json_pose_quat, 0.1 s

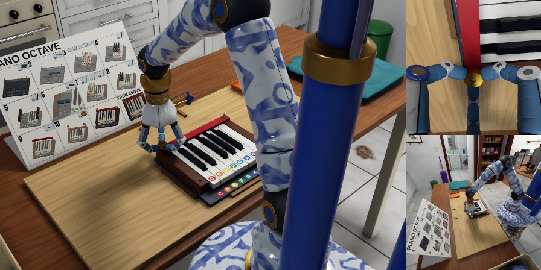R 517 -41 68, 0 0 -100, -83 56 0, 20, tips 0 -18 132, 15 10 132, -14 8 131. Base. Camera -242 447 765, 62 -51 -59, -65 -76 -2
{"arm": {"position": [0.517, -0.041, 0.068], "rotation": [0.002, 0.468, -0.884, 0.000], "gripper": 0.020, "thumb": [0.000, -0.018, 0.132], "index": [0.015, 0.010, 0.132], "middle": [-0.014, 0.008, 0.131]}, "base": [0.000, 0.000, 0.000]}

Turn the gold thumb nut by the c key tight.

{"arm": {"position": [0.518, -0.041, 0.068], "rotation": [0.002, 0.456, -0.890, 0.000], "gripper": 0.005, "thumb": [0.000, -0.012, 0.128], "index": [0.005, 0.003, 0.125], "middle": [-0.005, 0.003, 0.125]}}
